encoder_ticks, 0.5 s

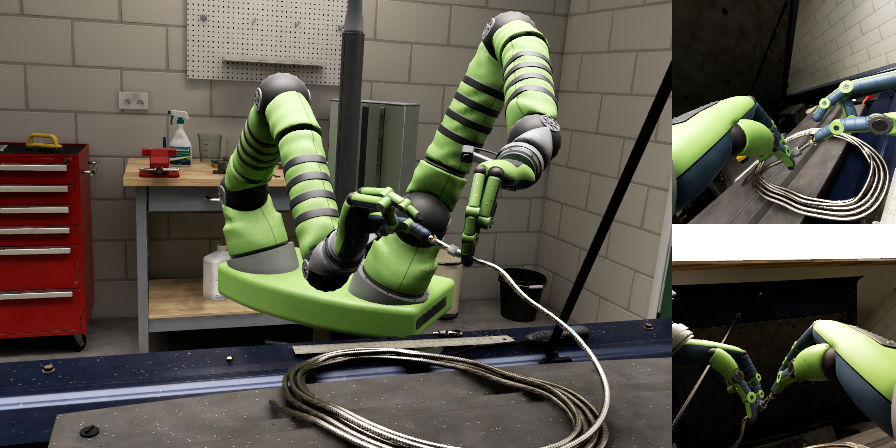R joints -58 64 -13 91 0 -86 34, 546 416 188, 34 94 8, 42 -22 88, 0, tips 15 28 146, 15 55 144, 6 32 81. L joints 15 -10 -17 124 -86 -22 59, 544 486 165, 54 -7 -84, -84 -9 -53, 0, tips 14 -33 146, 14 -50 144, 7 -36 66. Torso joints 439. Camera 1301 707 368, -86 -47 -22, -49 87 5
1390,2782,1898,3087,2050,1068,2440,0,15,28,146,15,55,144,6,32,81,2220,1929,1859,3454,1071,1799,2723,0,14,-33,146,14,-50,144,7,-36,66,439

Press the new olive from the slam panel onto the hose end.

1389,2786,1899,3080,2051,1071,2438,5,13,21,146,15,55,144,6,33,82,2219,1927,1863,3456,1068,1799,2728,0,17,-67,140,20,-21,128,7,-37,65,439
